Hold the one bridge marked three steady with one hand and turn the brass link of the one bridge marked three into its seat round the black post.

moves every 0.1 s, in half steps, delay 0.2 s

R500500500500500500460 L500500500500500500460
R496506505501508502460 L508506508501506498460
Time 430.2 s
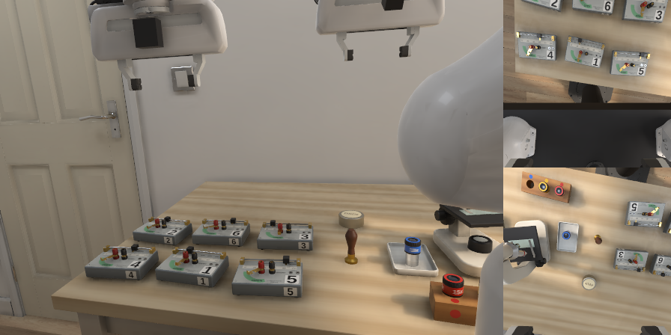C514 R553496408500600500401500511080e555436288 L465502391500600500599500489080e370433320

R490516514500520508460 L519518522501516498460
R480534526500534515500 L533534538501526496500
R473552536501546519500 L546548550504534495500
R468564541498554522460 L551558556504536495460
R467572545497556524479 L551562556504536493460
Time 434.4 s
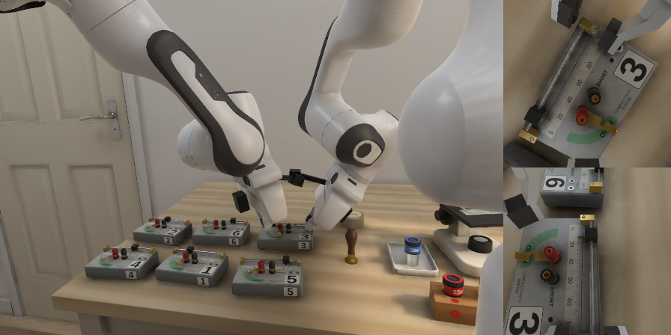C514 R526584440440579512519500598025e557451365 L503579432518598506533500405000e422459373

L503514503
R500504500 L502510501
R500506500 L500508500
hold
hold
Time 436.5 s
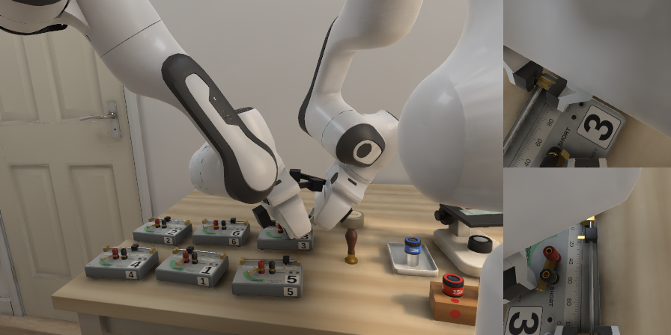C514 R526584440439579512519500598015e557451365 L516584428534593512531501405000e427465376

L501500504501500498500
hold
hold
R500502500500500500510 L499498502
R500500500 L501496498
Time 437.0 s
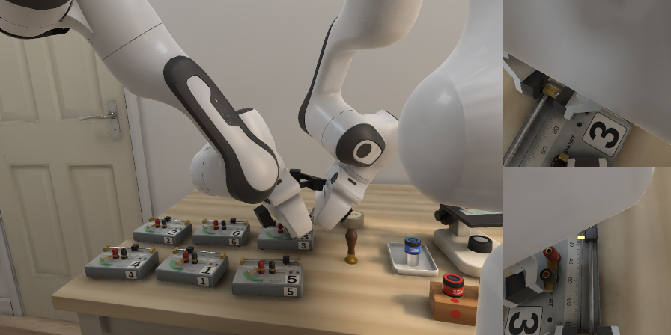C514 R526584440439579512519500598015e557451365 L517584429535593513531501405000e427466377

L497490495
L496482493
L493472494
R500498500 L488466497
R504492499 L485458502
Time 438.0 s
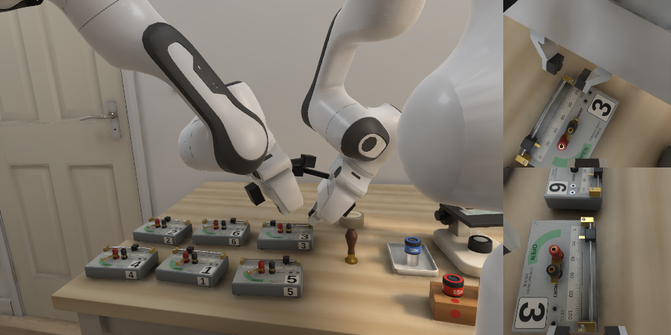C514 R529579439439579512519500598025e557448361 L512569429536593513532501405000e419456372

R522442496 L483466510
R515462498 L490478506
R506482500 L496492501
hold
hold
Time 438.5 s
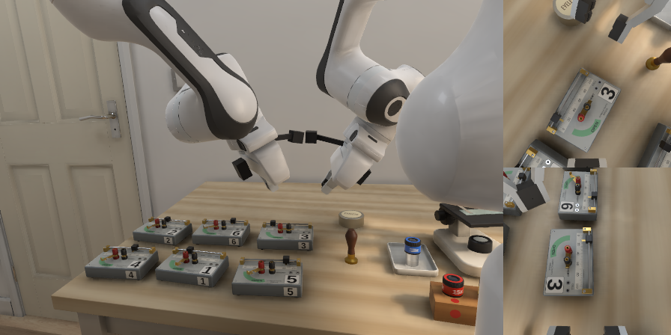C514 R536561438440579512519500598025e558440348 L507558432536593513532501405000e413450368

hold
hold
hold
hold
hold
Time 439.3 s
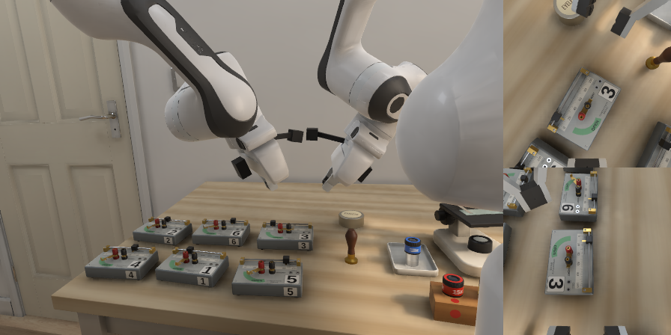C514 R536561438439579512519500598025e558440347 L507558432535593513532501405000e413449368

done
